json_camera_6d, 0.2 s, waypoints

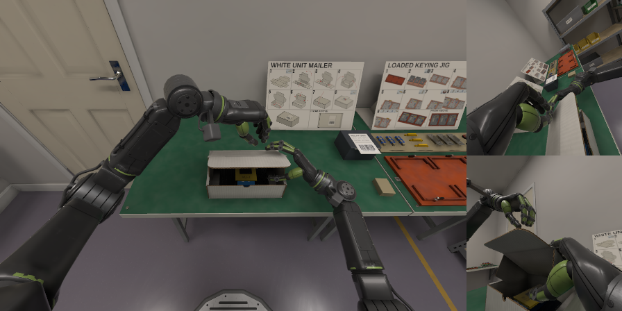R 119 23 594, -94 6 33, -10 -99 -12, 82, tips 15 -2 124, 21 95 125, 4 95 125, -13 95 122, -28 95 107. L 67 -42 490, 33 56 76, -88 47 4, 6, tips 15 -36 124, 21 -57 126, 4 -58 125, -12 -58 122, -28 -60 109. Base. Head 0 47. Camera 584, 0 -68 -73
{"right": {"position": [0.119, 0.023, 0.594], "rotation": [-0.323, 0.147, -0.935, -0.101, -0.988, -0.121], "gripper": 0.082, "thumb": [0.015, -0.002, 0.124], "index": [0.021, 0.095, 0.125], "middle": [0.004, 0.095, 0.125], "ring": [-0.013, 0.095, 0.122], "little": [-0.028, 0.095, 0.107]}, "left": {"position": [0.067, -0.042, 0.490], "rotation": [0.335, 0.686, -0.646, -0.883, 0.468, 0.039], "gripper": 0.006, "thumb": [0.015, -0.036, 0.124], "index": [0.021, -0.057, 0.126], "middle": [0.004, -0.058, 0.125], "ring": [-0.012, -0.058, 0.122], "little": [-0.028, -0.060, 0.109]}, "base": [0.000, 0.000, 0.000], "head": [-0.001, 0.819]}

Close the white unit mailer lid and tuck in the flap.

{"right": {"position": [0.124, 0.022, 0.594], "rotation": [-0.319, 0.147, -0.936, -0.104, -0.987, -0.120], "gripper": 0.082, "thumb": [0.015, -0.002, 0.124], "index": [0.021, 0.095, 0.125], "middle": [0.004, 0.095, 0.125], "ring": [-0.013, 0.095, 0.122], "little": [-0.028, 0.097, 0.106]}, "left": {"position": [0.066, -0.042, 0.490], "rotation": [0.335, 0.685, -0.646, -0.883, 0.468, 0.039], "gripper": 0.007, "thumb": [0.015, -0.036, 0.125], "index": [0.021, -0.057, 0.126], "middle": [0.004, -0.058, 0.125], "ring": [-0.012, -0.058, 0.122], "little": [-0.028, -0.060, 0.109]}, "base": [0.000, 0.000, 0.000], "head": [-0.001, 0.819]}
